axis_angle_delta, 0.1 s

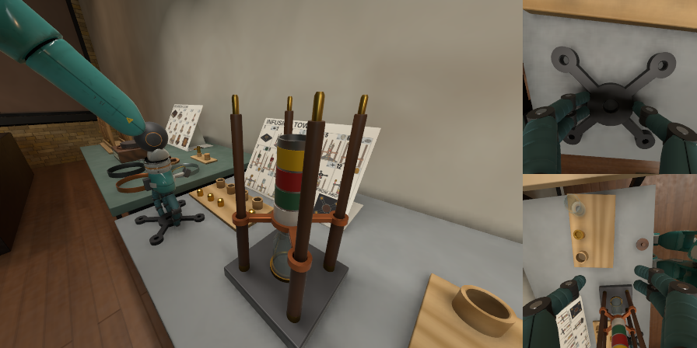R 399 -99 1065, 1 -1 -100, -100 4 -1, 68, tips 0 -43 145, 12 42 147, -12 42 146. L 305 557 756, 0 2 -100, 3 -100 -2, 59, tips 0 40 145, 12 -35 146, -12 -36 147. Base. Head 43 23. Camera 176 63 1073, 67 63 -39, 68 -73 0

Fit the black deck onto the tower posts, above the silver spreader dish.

right position: 0.0 0.0 0.0; gripper: 6.8; thumb: 0.0 -0.1 0.0; index: 0.0 0.0 0.0; middle: 0.0 0.0 0.0
left position: 0.0 0.1 -0.1; rotation: 0.95 0.29 -0.09 0.3; gripper: 4.3; thumb: 0.0 -2.7 -0.6; index: 0.0 1.9 -0.4; middle: 0.0 1.9 -0.4
base: 0.0 0.0 0.0
